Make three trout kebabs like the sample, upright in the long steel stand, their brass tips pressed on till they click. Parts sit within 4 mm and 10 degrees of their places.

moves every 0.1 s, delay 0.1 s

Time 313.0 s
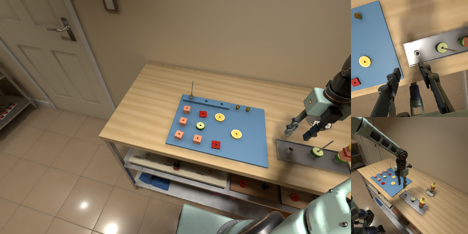C551 R603628334501600501596500472050e569507271

R447512508500501501500
R446512508e489497506
R445512508
R446512508500501501500
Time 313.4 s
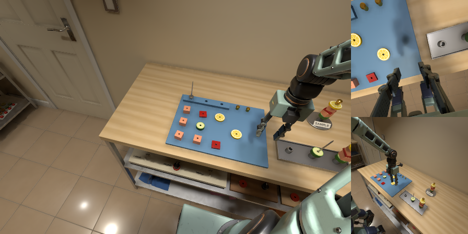C551 R579634337500600500596500471050e563506273

R446512508
R447512508
R447512508500501500500
R446512509
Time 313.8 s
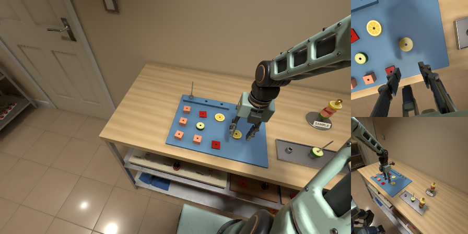C551 R556639341501600500595499469050e557506280

R445512508
R447512508500501501500
R447512508
R454511507e489509520
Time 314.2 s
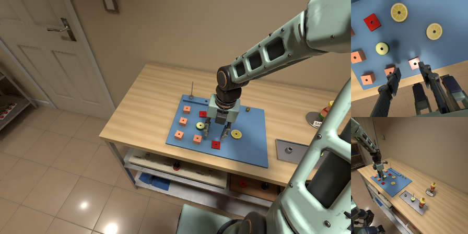C551 R536644345501600500595499468050e552508287

R465508505
R480504503
hold
R499500500
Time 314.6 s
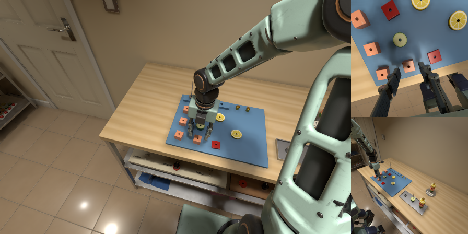C551 R523646347501600500595499468050e548511293

hold
hold
R500509500500500500496
R500517500
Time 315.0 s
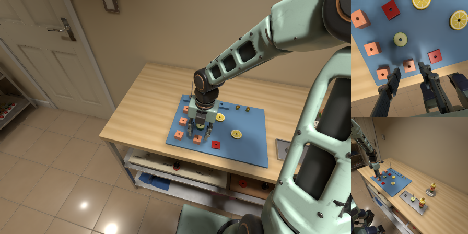C551 R523648347500600500595500468050e548512295

R500518500
R500513500
R500507500
hold
